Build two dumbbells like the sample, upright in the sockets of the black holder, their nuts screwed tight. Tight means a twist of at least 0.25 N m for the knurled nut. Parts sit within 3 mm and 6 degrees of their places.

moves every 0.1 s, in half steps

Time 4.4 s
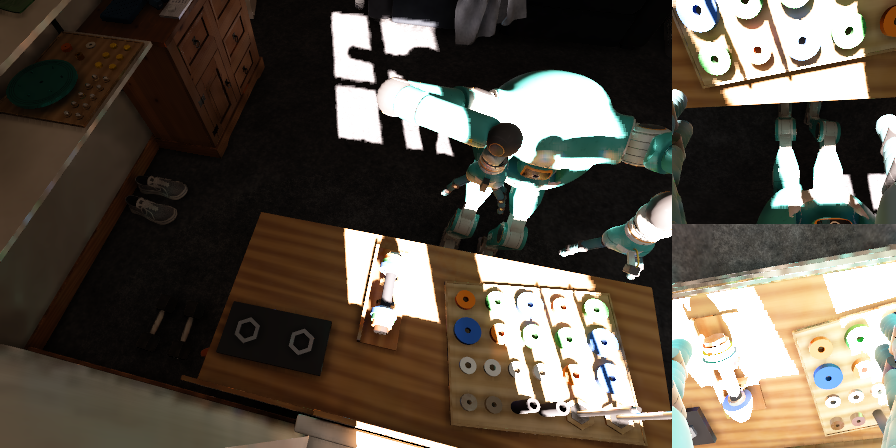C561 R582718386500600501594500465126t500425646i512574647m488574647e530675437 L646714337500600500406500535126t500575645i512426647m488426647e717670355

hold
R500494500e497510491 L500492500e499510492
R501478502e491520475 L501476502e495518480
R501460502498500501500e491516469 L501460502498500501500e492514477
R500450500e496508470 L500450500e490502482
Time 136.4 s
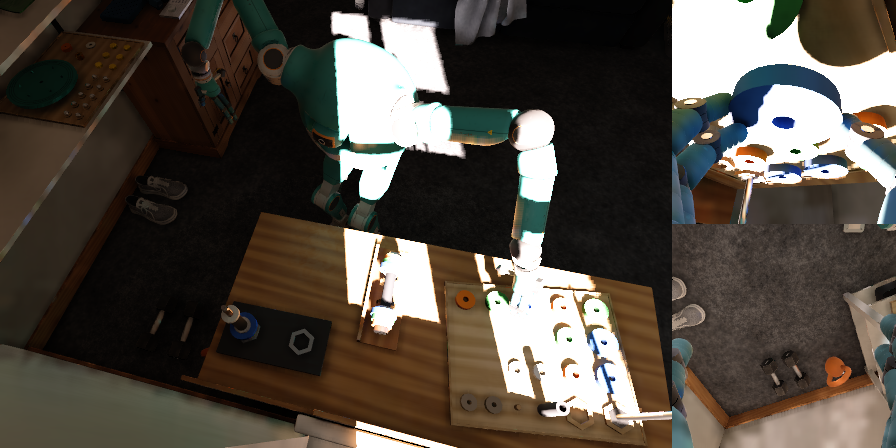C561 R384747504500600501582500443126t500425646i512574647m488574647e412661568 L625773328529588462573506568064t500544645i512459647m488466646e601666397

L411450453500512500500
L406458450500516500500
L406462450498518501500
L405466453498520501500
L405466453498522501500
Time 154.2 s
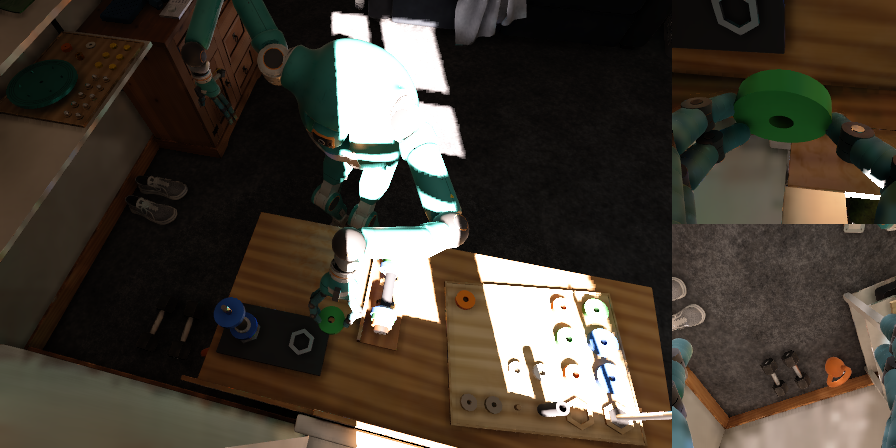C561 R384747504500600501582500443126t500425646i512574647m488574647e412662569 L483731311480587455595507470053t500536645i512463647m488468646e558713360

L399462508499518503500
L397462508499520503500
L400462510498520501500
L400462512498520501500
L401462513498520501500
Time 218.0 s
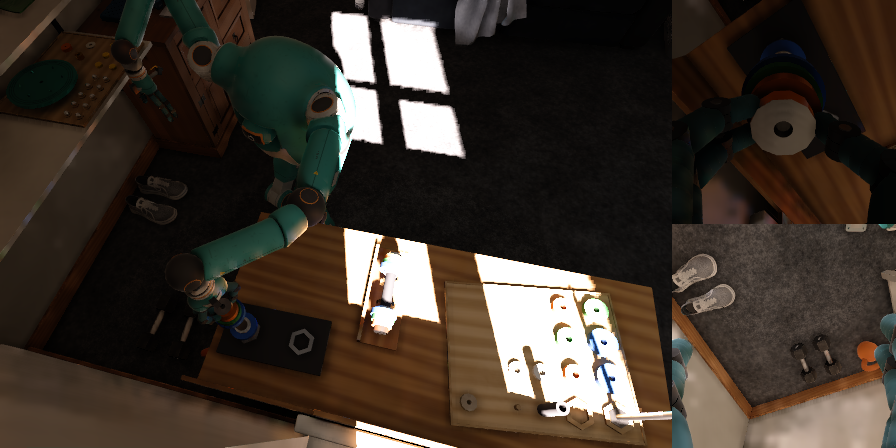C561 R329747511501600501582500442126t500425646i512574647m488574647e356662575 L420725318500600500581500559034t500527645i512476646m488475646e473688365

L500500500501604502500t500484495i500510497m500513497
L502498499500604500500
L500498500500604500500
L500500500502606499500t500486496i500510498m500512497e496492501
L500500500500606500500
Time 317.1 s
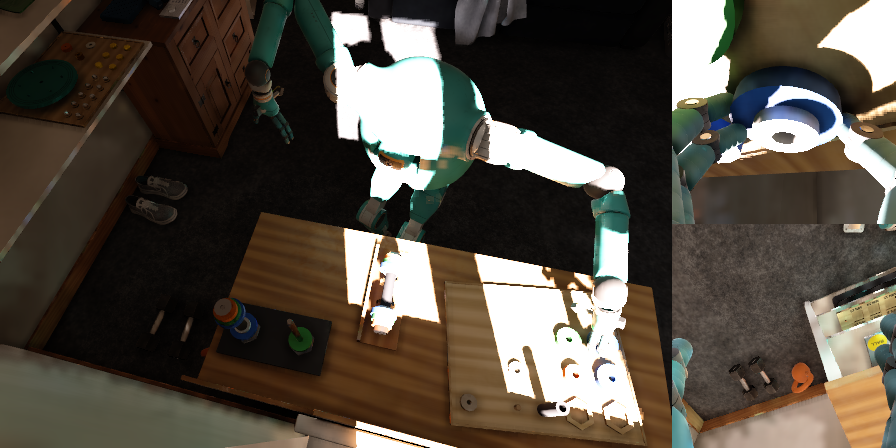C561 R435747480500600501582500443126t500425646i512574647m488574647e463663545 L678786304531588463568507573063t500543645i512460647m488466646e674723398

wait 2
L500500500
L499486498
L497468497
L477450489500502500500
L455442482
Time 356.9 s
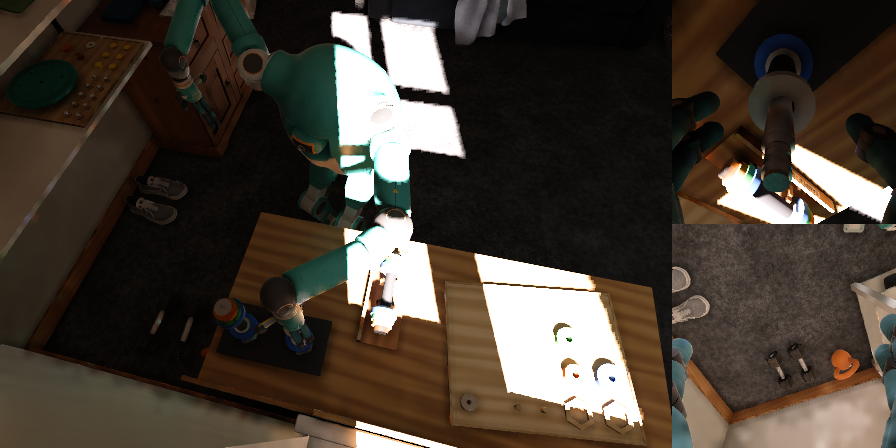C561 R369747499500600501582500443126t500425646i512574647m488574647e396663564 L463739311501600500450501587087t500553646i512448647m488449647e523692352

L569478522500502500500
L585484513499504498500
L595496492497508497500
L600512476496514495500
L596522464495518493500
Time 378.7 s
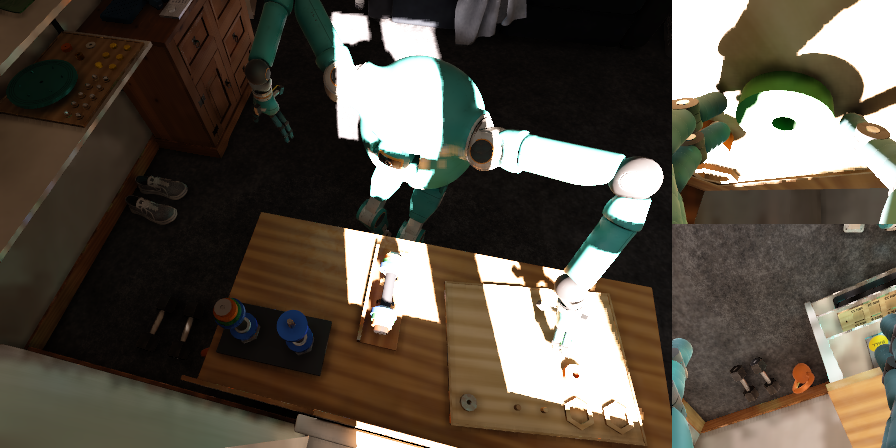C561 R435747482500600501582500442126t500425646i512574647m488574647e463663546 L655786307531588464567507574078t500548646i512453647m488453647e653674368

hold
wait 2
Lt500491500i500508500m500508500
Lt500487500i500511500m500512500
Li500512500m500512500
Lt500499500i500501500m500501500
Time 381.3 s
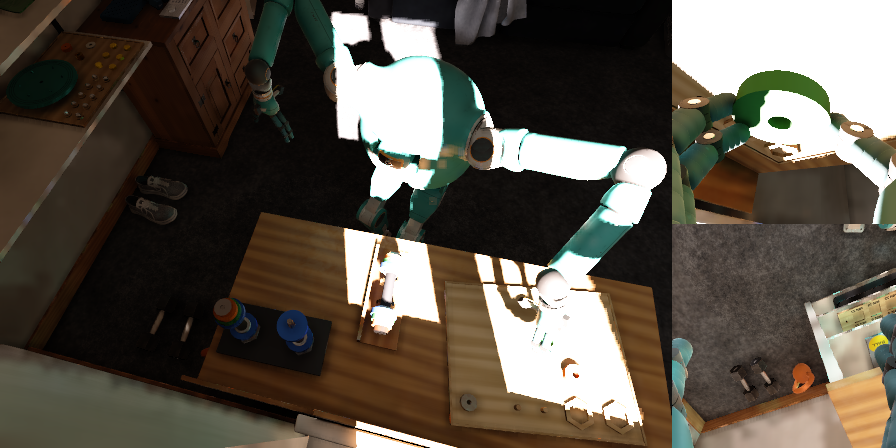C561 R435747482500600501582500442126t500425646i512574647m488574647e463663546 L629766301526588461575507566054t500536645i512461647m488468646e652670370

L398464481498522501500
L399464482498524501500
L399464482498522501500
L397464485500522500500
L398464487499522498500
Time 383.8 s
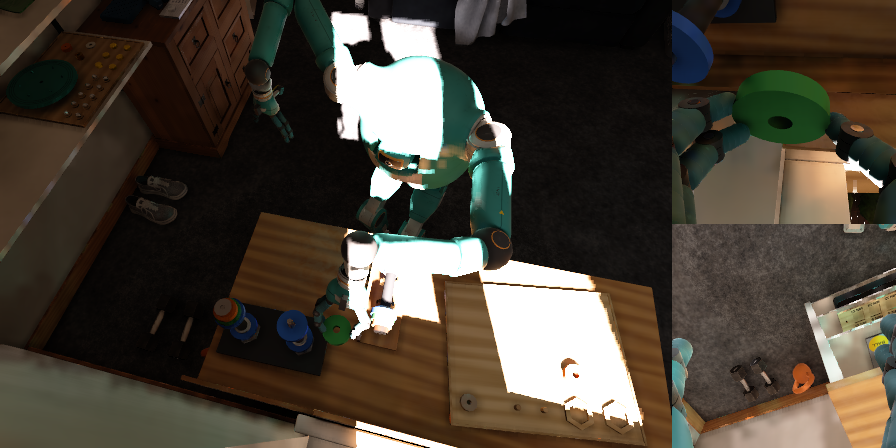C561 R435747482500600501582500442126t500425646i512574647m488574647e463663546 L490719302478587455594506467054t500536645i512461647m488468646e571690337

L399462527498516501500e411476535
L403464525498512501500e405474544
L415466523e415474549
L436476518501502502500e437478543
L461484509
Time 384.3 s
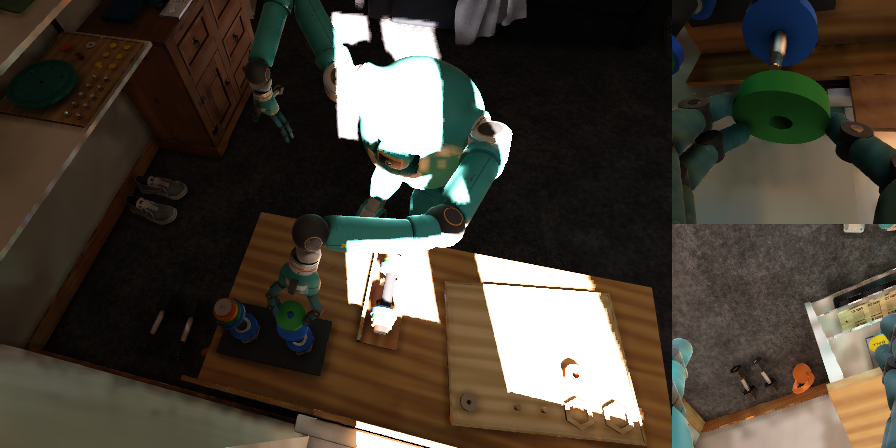C561 R435747482500600501582500442126t500425646i512574647m488574647e463663546 L463710309474587458590507457054t500536645i512461647m488468646e548683349

L484492503
L498498501498500501500
hold
hold
L502516499501500502500
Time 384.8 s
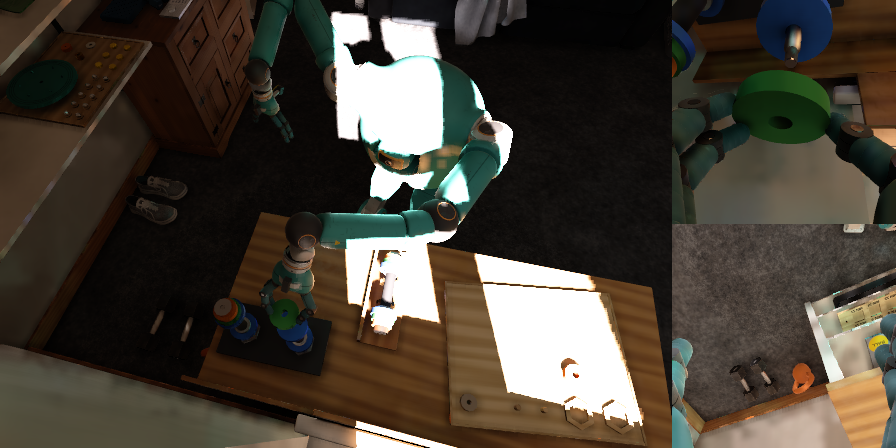C561 R435747482500600501582500442126t500425646i512574647m488574647e462663546 L461709309473586457590507457054t500536645i512461647m488468646e546683351

L503536497
L505544496501500504500
L504538499
L503532501
L501526502
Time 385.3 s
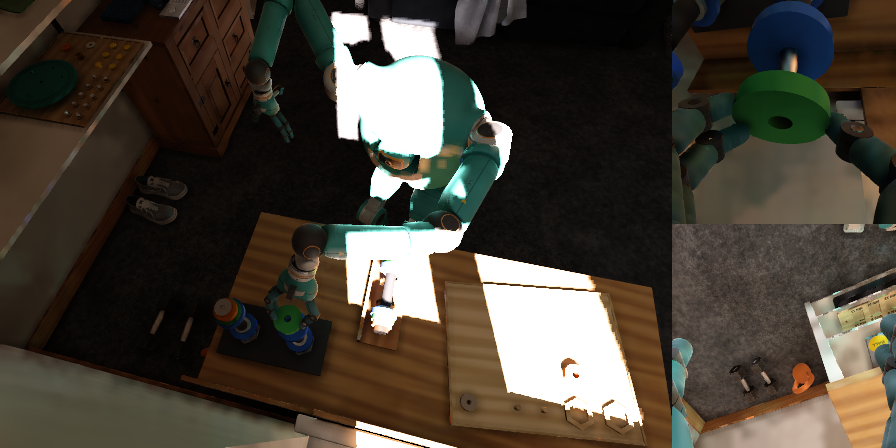C561 R435747481500600501582500442126t500425646i512574647m488574647e462663546 L462719309471586458590509457054t500536645i512461647m488468646e549689347

L500524500
L500530500
L501538502
L501542502
L502536499
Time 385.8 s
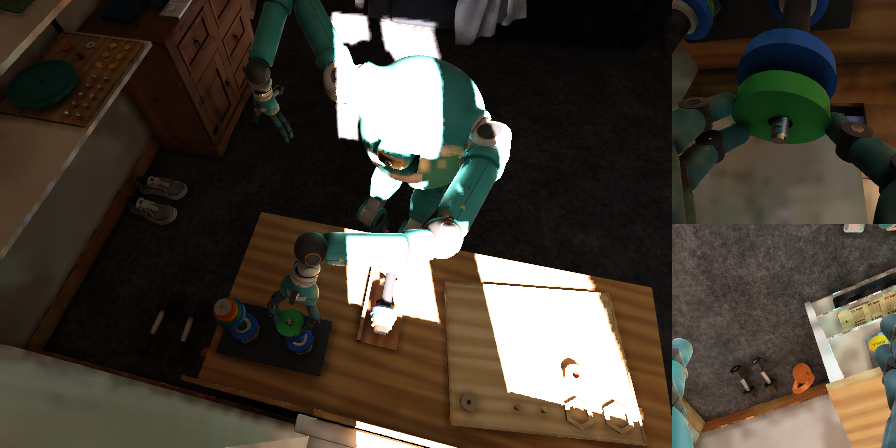C561 R435747482500600501582500442126t500425646i512574647m488574647e463663546 L462729309471586458590509457054t500536645i512461647m488468646e550695346

L500524500
L501512502
L501502502
hold
hold
L500498500500500500500
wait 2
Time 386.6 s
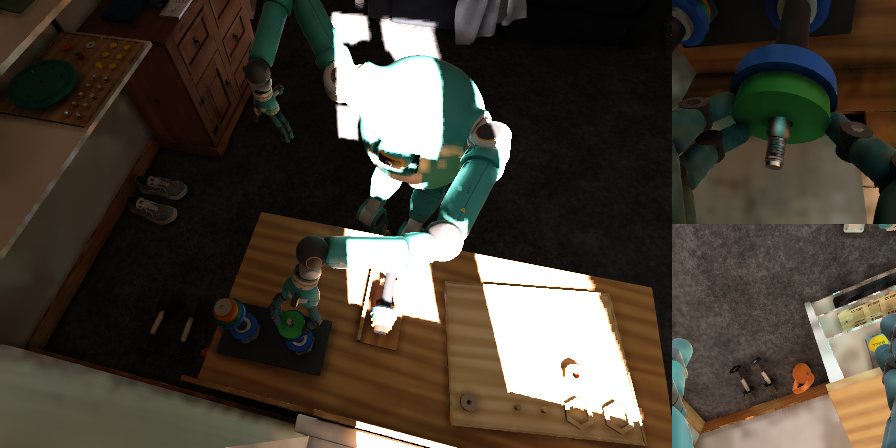C561 R435747482500600501582500442126t500425646i512574647m488574647e462663546 L462732309471586458590509457055t500537645i512460647m488468646e551697345

hold
L500500500t500485497i500516497m500510498
L500502500t500497500i500503500m500502500
L500504500t500501500i500499500m500499500
Lt500502500i500498500m500497500
Lt500503500i500497500m500496500
Lt500506500i500494500m500490500
Lt500509500i500491500m500485501
Lt500507500i500495499m500484500
Li500500499m500493500
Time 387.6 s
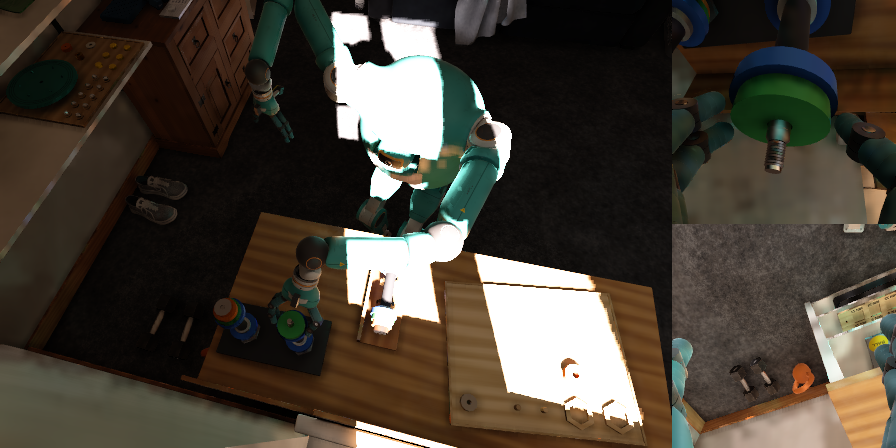C561 R435747482500600501582500442126t500425646i512574647m488574647e462663546 L462733309471586458590509457076t500546646i512451647m488454647e551697345

Li500503500m500499500
Li500502500m500502500
Lm500502500
L504494505
L512480517m500501500
L531468527
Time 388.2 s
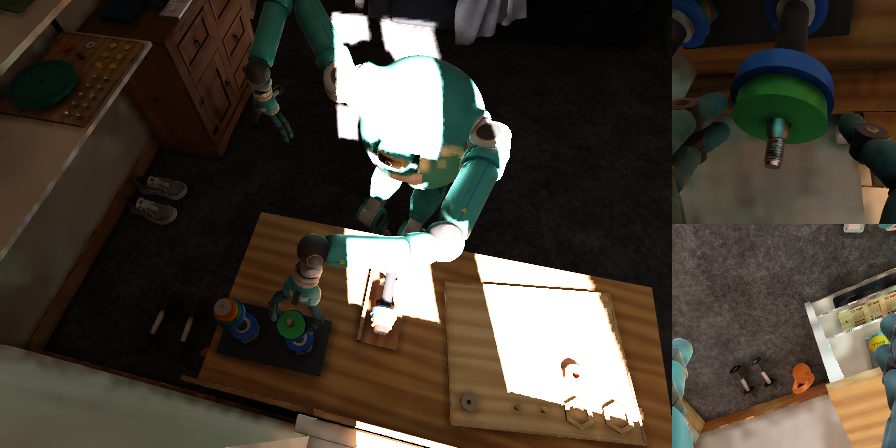C561 R435747482500600501582500442126t500425646i512574647m488574647e462663546 L463731310471586458590509457076t500547645i512454647m488453646e552696344

L559466535502496499500
L583478532502492499500
L600502518502488499500
L604524502504484499500
L604538489504480499500e589516477
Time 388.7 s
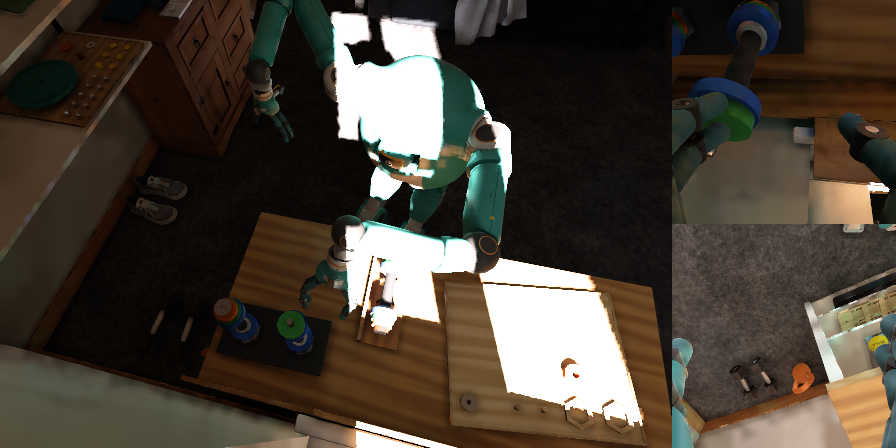C561 R435747482501600500582500442126t500425646i512574647m488574647e463663546 L485728316474586456593509464076t500547646i512454647m488453646e572697337

L602544483504478499500e590514484
L600546482504478499500
L599546480504476499500
L597546481502476499500
L599544480502476499500
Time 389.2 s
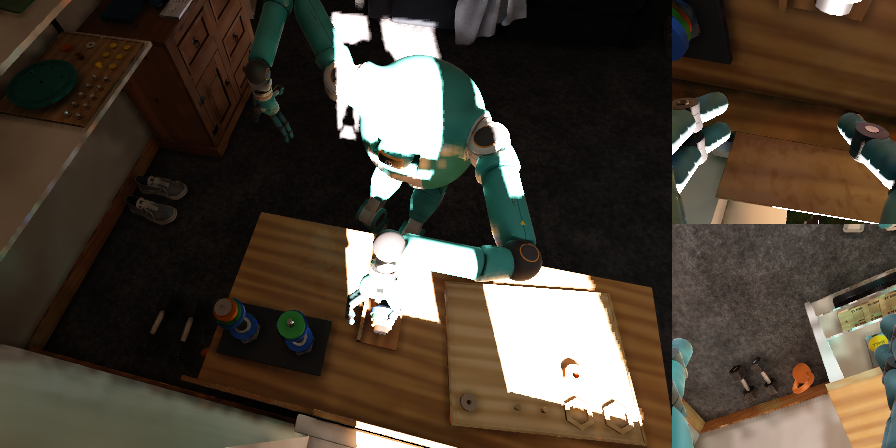C561 R435747482501600500582500442126t500425646i512574647m488574647e462663546 L513741312484587454598510485076t500547646i512454647m488453646e595702334

L599542480501476497500
L599540480501478497500
L601540480502478499500
L601540480502476499500
L601538480502476499500e574482525
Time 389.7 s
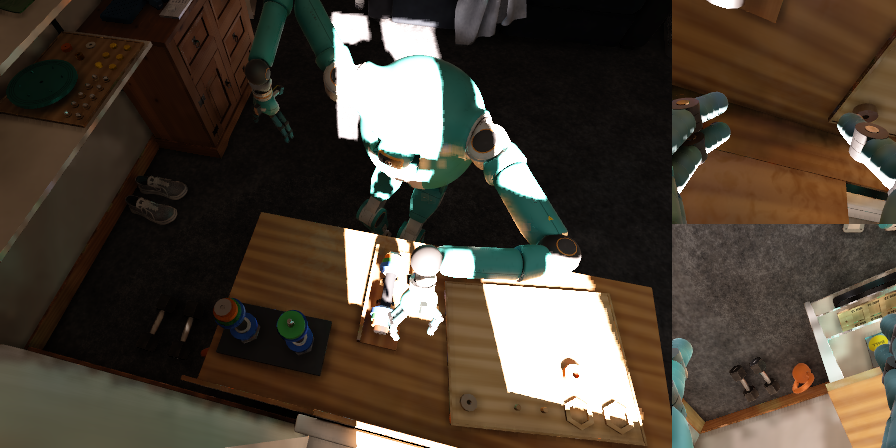C561 R435747482501600500582500442126t500425646i512574647m488574647e462663546 L541752306495588452599509507076t500547646i512454647m488453646e618703338

L601536480502476499500
L603534479502476499500
L601532480502478499500
L603530479502478499500
L603530481502476499500
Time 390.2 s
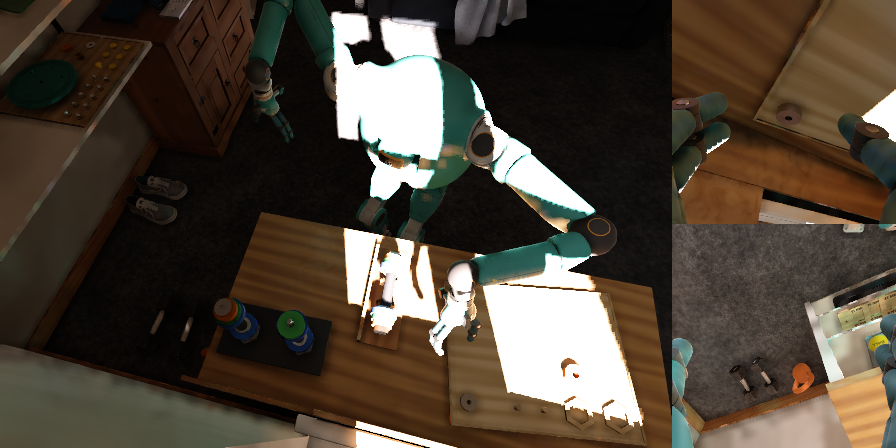C561 R435747482500600500582500442126t500425646i512574647m488574647e462663546 L566760301505588453596509527076t500547646i512454647m488453646e636696347

L605528480500476500500
L605526478499478498500
L605526478501476497500
L605524478502476499500
L605522478500478500500
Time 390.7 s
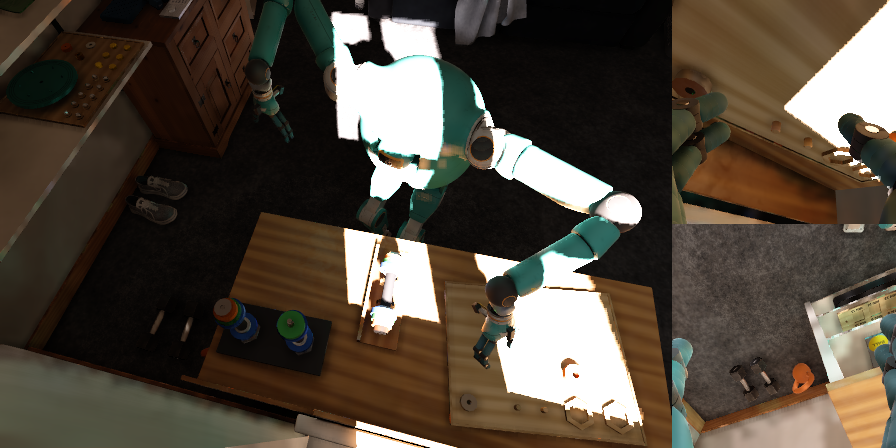C561 R435747482500600501582500442126t500425646i512574647m488574647e462663546 L598768295517589457586508550076t500547646i512454647m488453646e646687356

L605520480500478500500
L607518480499476498500
L607518478499476498500
L607518478500480500500
L605516480500484500500
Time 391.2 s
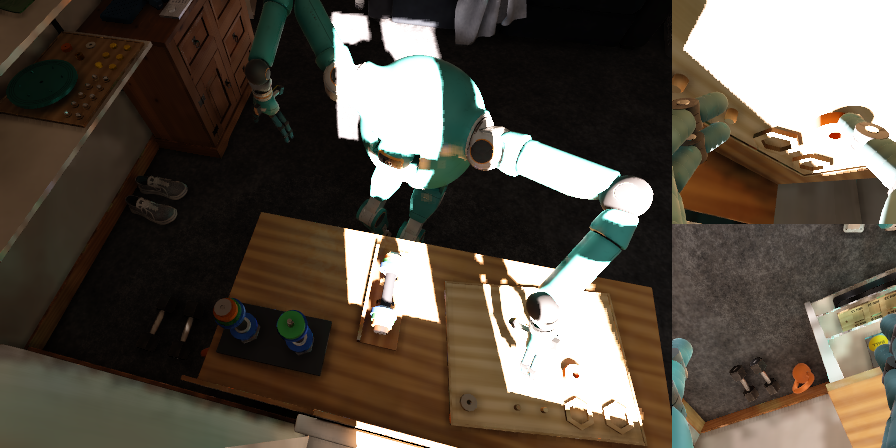C561 R435747482500600501582500442126t500425646i512574647m488574647e462663546 L628774289525589461574508567076t500547646i512454647m488453646e650681361

L605514480499488498500
L595514482499492498500
L577512484
L550506491500498500500
L522502497
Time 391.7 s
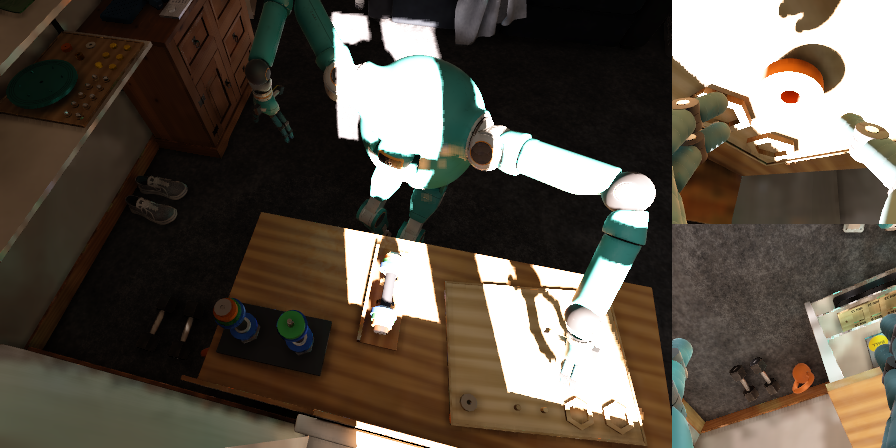C561 R435747482500600501582500442126t500425646i512574647m488574647e462663546 L650777285529588463569508572076t500547646i512454647m488453646e650680363

hold
hold
hold
hold
L501520496
L504538492497500499500t500494500i500505500m500506500
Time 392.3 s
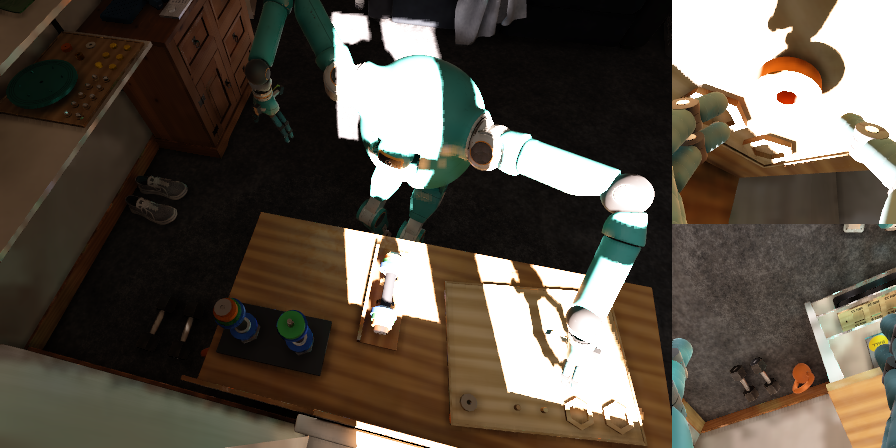C561 R435747482500600501582500442126t500425646i512574647m488574647e462663546 L651778284529588463569508572076t500547646i512454647m488453646e650681362

L506544492t500498500i500503500m500504500
L506536492t500494500i500505500m500505500
L503522497t500484498i500513499m500513499
Lt500495500i500504500m500504500
Lt500504500i500497500m500497500
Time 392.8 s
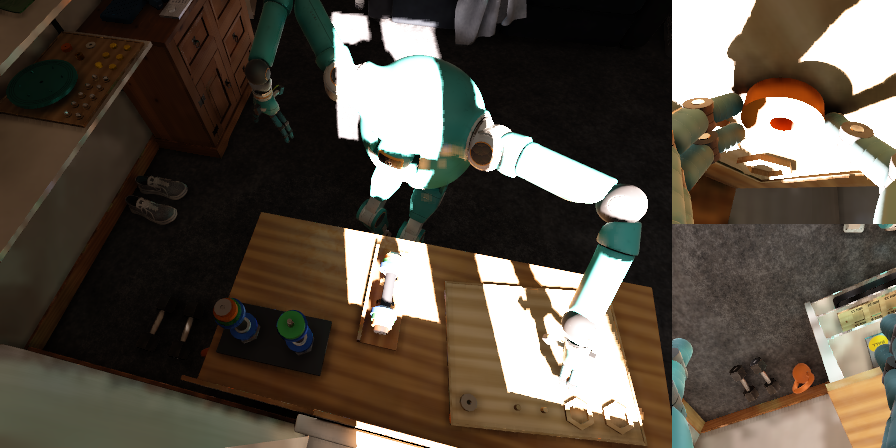C561 R435747482500600501582500442126t500425646i512574647m488574647e462663546 L652786283529588462569508572055t500536645i512463646m488464646e650687360

Lt500509501
Lt500506500i500496500
Lt500495500i500505500m500505500
Lt500488500i500512500m500512500
Lt500488500i500512500m500512500
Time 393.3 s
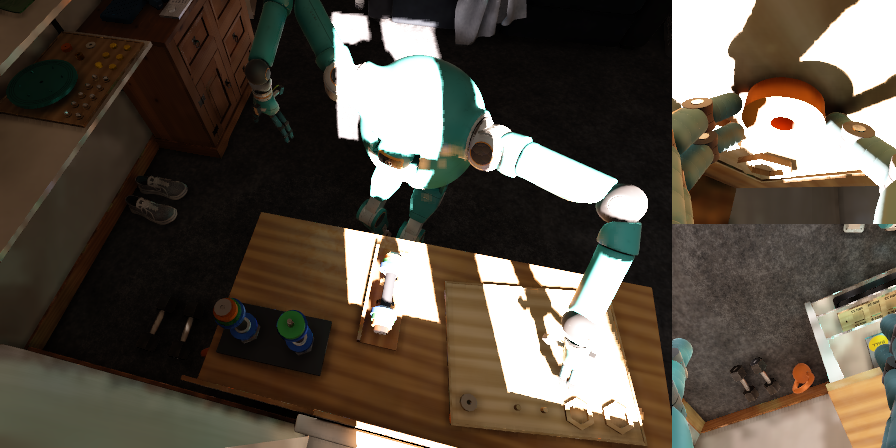C561 R435747482500600501582500442126t500425646i512574647m488574647e462663546 L652786283529588462569508572052t500535646i512466647m488466646e650687360

Lt500499500i500501500m500501500
Lt500494498i500504499m500503499
Lt500483496i500512498m500510498
Lt500475492i500519495m500517496
Lt500477493i500519495
Lt500475492i500524494m500516496
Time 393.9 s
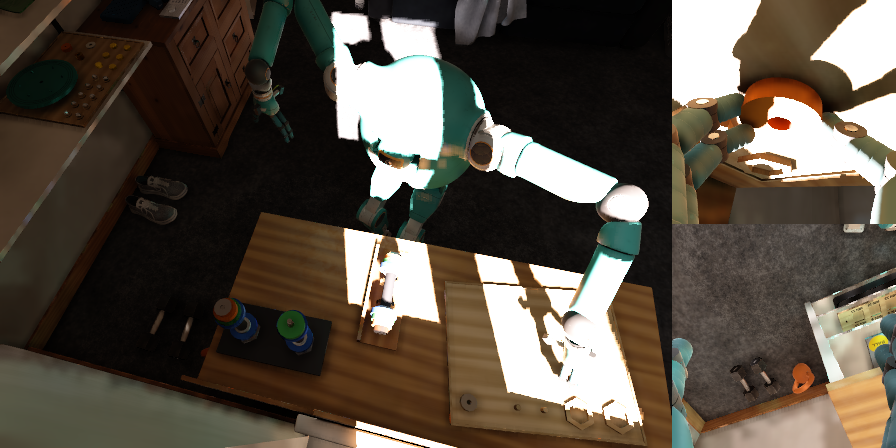C561 R435747482500600501582500442126t500425646i512574647m488574647e462663546 L652786283529588462569508572044t500531645i512467646m488472646e650687360

hold
hold
Li500523494
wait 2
L500498500
L497480499
L491458499
L465440495500502500500
L437434495500506500500
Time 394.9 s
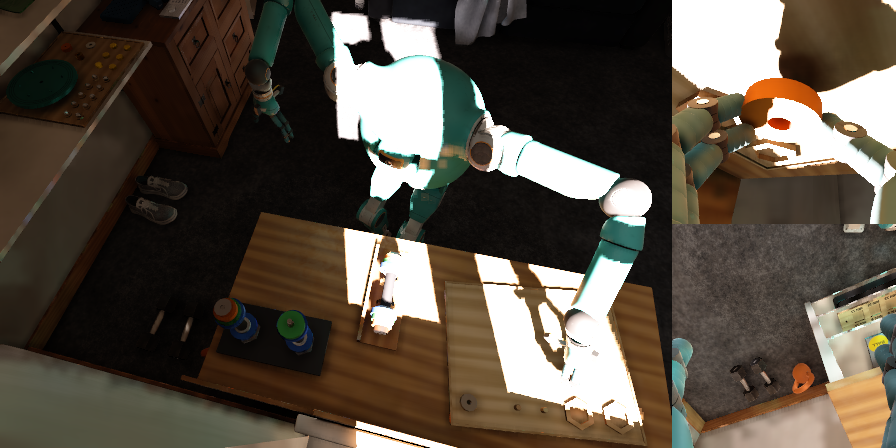C561 R435747482500600501582500442126t500425646i512574647m488574647e462663546 L649778282529588462570508571044t500531645i512467646m488472646e650682361

L414438492500510500500
L406448491500512500500
L399460491500516500500
L397464489500520500500
L397464491500520500500
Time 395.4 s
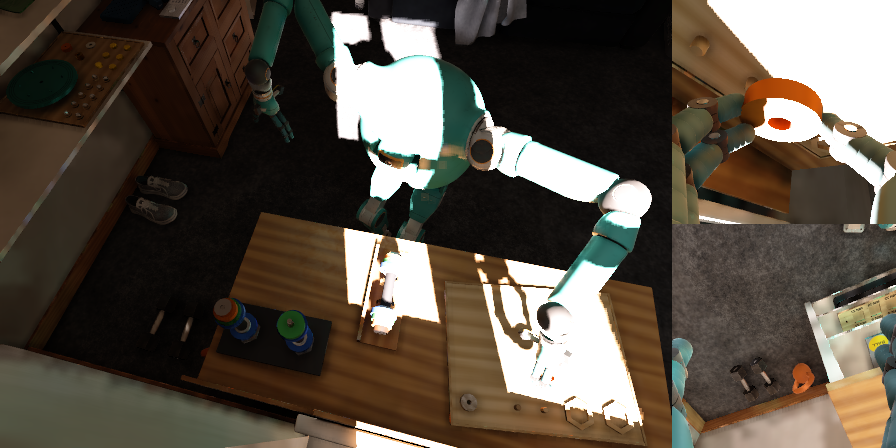C561 R435747482500600501582500442126t500425646i512574647m488574647e462663546 L623765280524588458579508561044t500531645i512467646m488472646e648683359

L396464494500522500500
L397466496498522501500e479518476
L397466496498522501500
L395464496500522500500
L398466500500522500500
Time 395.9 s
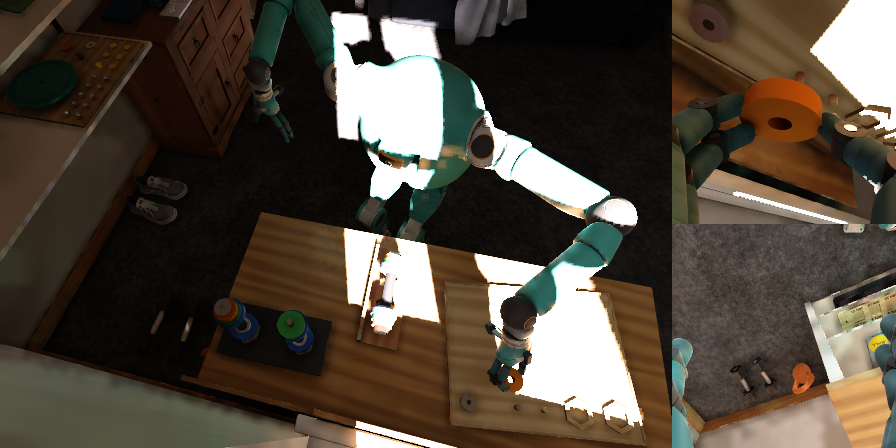C561 R435747482500600501582500442126t500425646i512574647m488574647e462663546 L594756279515588454589508544044t500531645i512467646m488472646e642689352

L399464501498522501500
L398464506498522501500
L396464507500522500500
L397464508500522500500
L398464510498522501500
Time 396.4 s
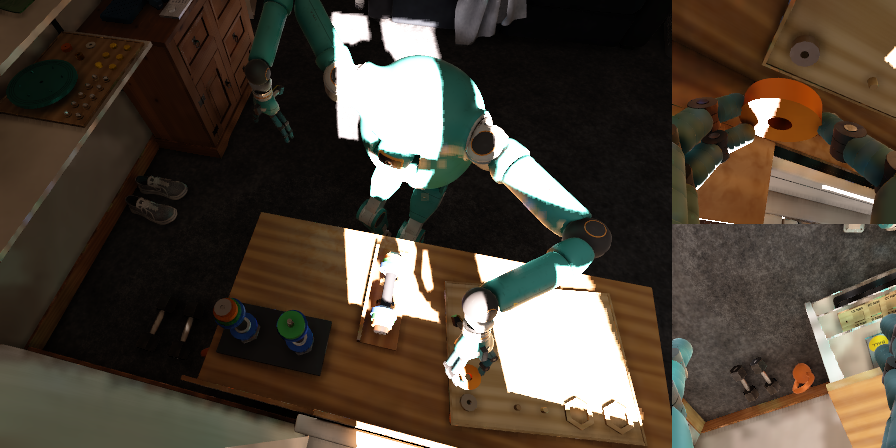C561 R435747482500600501582500442126t500425646i512574647m488574647e462663546 L566746280505587452597508524044t500531645i512467646m488472646e629696343

L398464512498522501500e440510472
L397464515500522500500e434504474
L398464517500522500500e428502476
L399464520498524501500
L400466522498524501500
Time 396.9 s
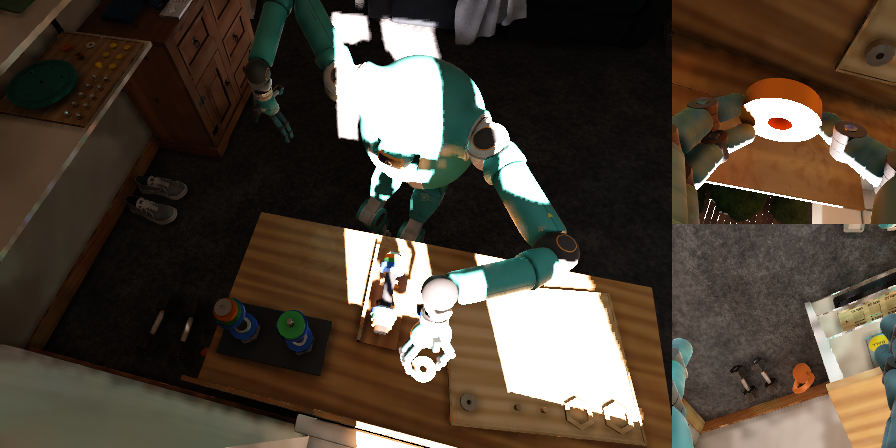C561 R435747482500600501582500442126t500425646i512574647m488574647e462663546 L538737284494587451600508503044t500531645i512467646m488472646e611698336

L400464524498522501500
L401464526500522500500
L402466528500522500500
L402464530498522501500
L403464532498522501500
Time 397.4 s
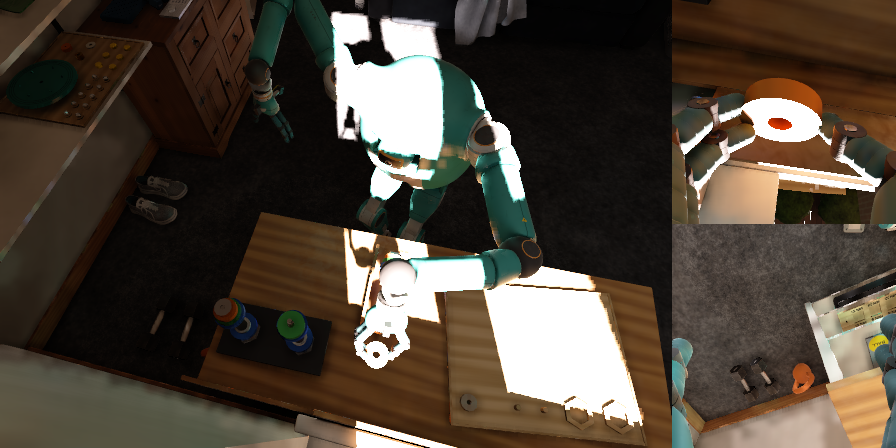C561 R435747482500600501582500442126t500425646i512574647m488574647e462663546 L510728291484587453598508482044t500531645i512467646m488472646e589697334

L403464532498522501500
L402466534498522501500e422476512
L402466536500522500500
L405464537500520500500
L405466537498516501500
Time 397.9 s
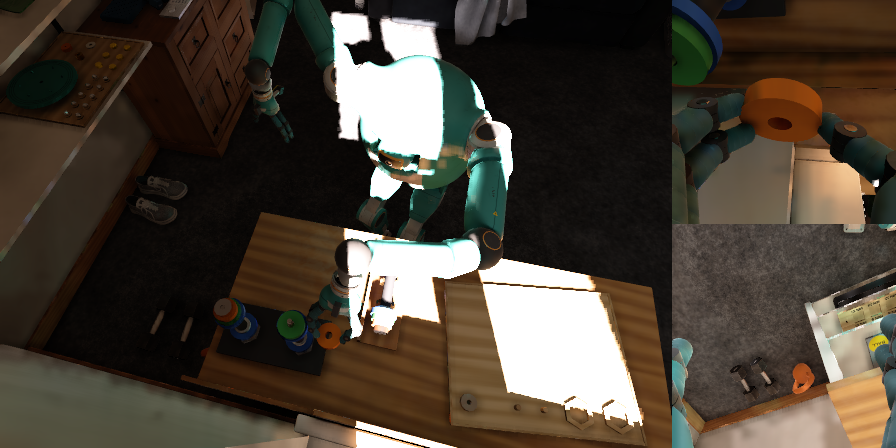C561 R435747482500600501582500442126t500425646i512574647m488574647e462663546 L483719300476587457592507463044t500531645i512467646m488472646e567692338

L405464537498512501500
L409466536498508501500
L428472529
L450480522500502500500
L476490510
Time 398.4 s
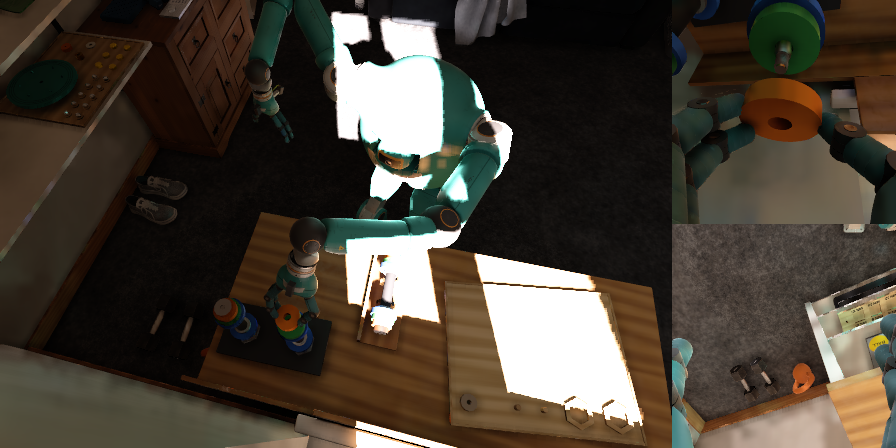C561 R435747482500600501582500442126t500425646i512574647m488574647e462663546 L462711309473587458590507457044t500531645i512467646m488472646e546685350

L492496503t500477493m500517495
hold
hold
L505516502499500504500
L507534502500500506500
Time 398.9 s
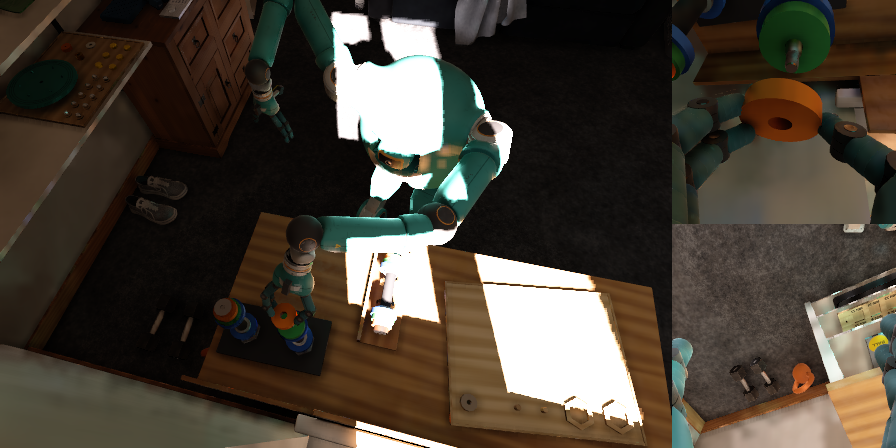C561 R435747482500600501582500442126t500425646i512574647m488574647e462663546 L461712309472586458590508456044t500531645i512467646m488472646e546686349

L508540499500500506500
L503534501
L501528502
L501524502
L502528499e511510494
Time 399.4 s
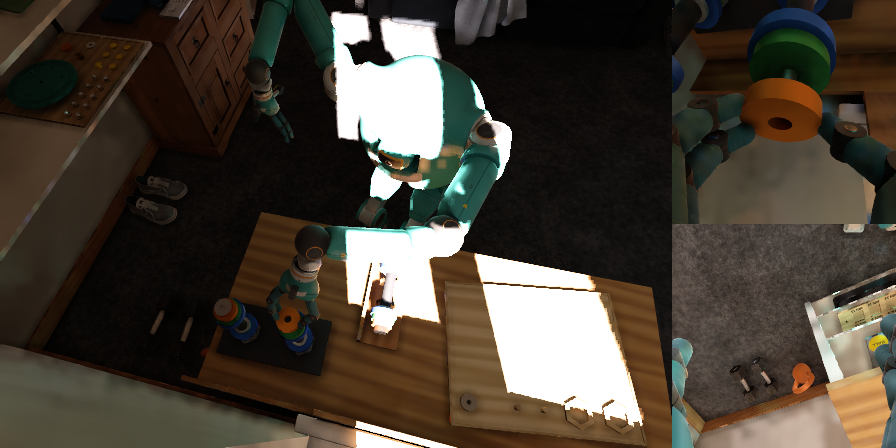C561 R435747482500600501582500442126t500425646i512574647m488574647e462663546 L462721309469585458589510456044t500531645i512467646m488472646e550693346

L502534499
L500530500
L499522503
L501512502
hold
